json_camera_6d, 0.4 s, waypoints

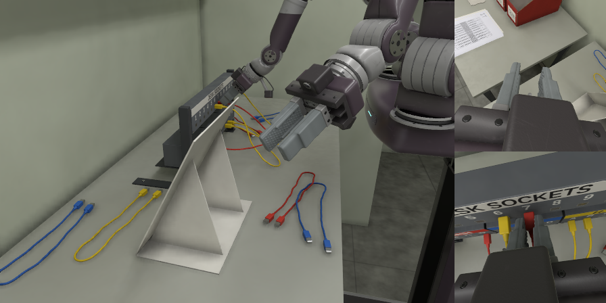R -6 -177 1257, -67 58 46, 26 -40 88, 14. L 71 -11 500, -69 69 -21, -56 -33 76, 29. Base. Camera 563, -1 -91 -41
{"right": {"position": [-0.006, -0.177, 1.257], "rotation": [-0.700, -0.704, -0.120, 0.257, -0.405, 0.878], "gripper": 0.014}, "left": {"position": [0.071, -0.011, 0.500], "rotation": [-0.450, -0.646, -0.616, -0.562, -0.332, 0.758], "gripper": 0.029}, "base": [0.000, 0.000, 0.000]}

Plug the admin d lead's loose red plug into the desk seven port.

{"right": {"position": [-0.018, -0.180, 1.259], "rotation": [-0.689, -0.713, -0.130, 0.258, -0.408, 0.876], "gripper": 0.000}, "left": {"position": [0.069, -0.010, 0.500], "rotation": [-0.452, -0.646, -0.615, -0.562, -0.329, 0.759], "gripper": 0.029}, "base": [0.000, 0.001, 0.001]}
